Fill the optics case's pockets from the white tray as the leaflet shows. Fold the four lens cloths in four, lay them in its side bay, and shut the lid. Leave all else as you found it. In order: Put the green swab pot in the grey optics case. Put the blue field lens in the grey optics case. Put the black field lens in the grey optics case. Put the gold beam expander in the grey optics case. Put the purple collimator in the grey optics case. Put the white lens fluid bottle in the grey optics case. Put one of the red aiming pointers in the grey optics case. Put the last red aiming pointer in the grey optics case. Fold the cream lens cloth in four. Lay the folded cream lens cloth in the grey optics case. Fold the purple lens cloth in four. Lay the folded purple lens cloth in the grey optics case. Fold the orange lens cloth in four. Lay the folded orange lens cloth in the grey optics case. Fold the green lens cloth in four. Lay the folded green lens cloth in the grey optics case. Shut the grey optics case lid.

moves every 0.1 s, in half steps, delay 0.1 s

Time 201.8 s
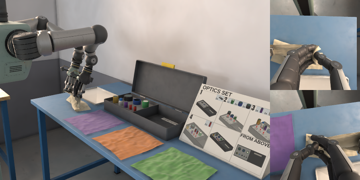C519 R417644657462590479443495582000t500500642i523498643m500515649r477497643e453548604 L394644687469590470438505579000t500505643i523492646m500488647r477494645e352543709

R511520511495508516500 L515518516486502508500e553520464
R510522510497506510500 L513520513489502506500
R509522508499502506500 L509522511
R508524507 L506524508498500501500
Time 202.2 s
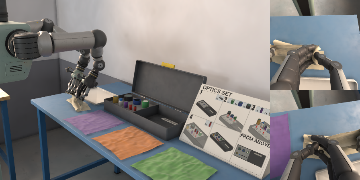C519 R420649660451585478448491585000t500500642i523498643m500515649r477497643e451553608 L397649690463585461439509579000t500505643i523492646m500488647r477494645e361547702

R505524506 L506526508
R506524505 L506526508
R506520505 L505522506
R504514505 L502516503
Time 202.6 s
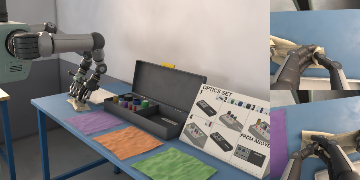C519 R422654661451584478447491585000t500500642i523498643m500515649r477497643e449556610 L399654692463584461439510578000t500505643i523492646m500488647r477494645e364551700

R501508502 L501508502
hold
hold
hold
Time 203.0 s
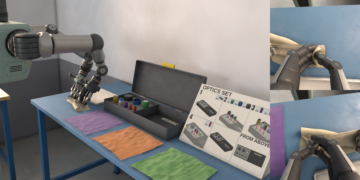C519 R422656662451584478447491585000t500500642i523498643m500515649r477497643e447557612 L400656693463584461439510579000t500505643i523492646m500488647r477494645e365553698

hold
R498498497 L496498498
L493498498
hold
R498498497
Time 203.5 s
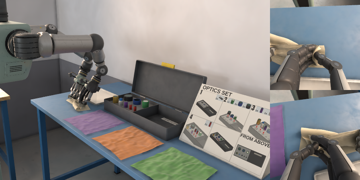C519 R422656662451584478447491585000t500500642i523498643m500515649r477497643e447557611 L400656693463584461439510578000t500505643i523492646m500488647r477494645e365553699

hold
R498498497
hold
R494492492499498496500 L492492493504500499500
R489484489501496492500 L489484489508500497500
R483474485503494488500 L483476485511498494500
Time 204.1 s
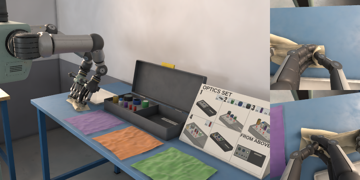C519 R422655662453585478446492584000t500500642i523498643m500515649r477497643e448555610 L399655693463585463439508579000t500505643i523492646m500488647r477494645e362551701

R481468482505492484500 L481470482514498492500
R481468479505492484500 L480468480514500492500
R481468479505492484500 L481466479514500492500
R481472479502492483500 L481470479515498491500
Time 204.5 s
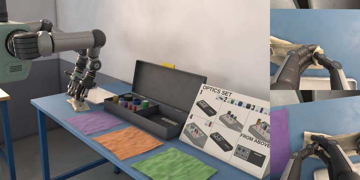C519 R418649658464591479441496581000t500500642i523498643m500515649r477497643e452549606 L395649689469591471439504579000t500505643i523492646m500488648r477494645e352544709

R478474479503494485500 L480472480515498491500
R474480477506496485500e504476489 L476478478513498490500
R474484472509498485500e508476484 L473484475510500490500
R472488471510500487500e509486485 L471488472509500488500
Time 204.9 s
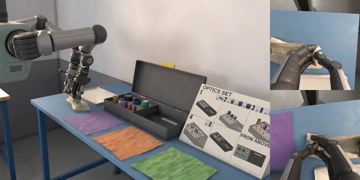C519 R413645654477595481438500578000t500500642i523498643m500515649r477497643e453543603 L391645685476595481438500578000t500505643i523492646m500488648r477494645e343540714

R472490471510500487500 L471490472510500487500
R472494471509500488500 L471494472510500487500
R472496471509500488500 L471496472509500488500
R474502472510500490500 L472498476508500491500
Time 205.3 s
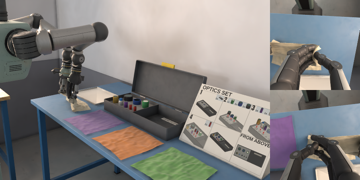C519 R407643648486598489438500578000t500500642i523498643m500515649r477497643e455541601 L385643679486598488438501578000t500505643i523492646m500488648r477494645e336538717

R473510475508500491500 L474506477508500491500
R476516476507500492500 L476516478508500491500
R477520477505500494500 L476522478507500492500
R477522477504500492500 L477522477505500494500
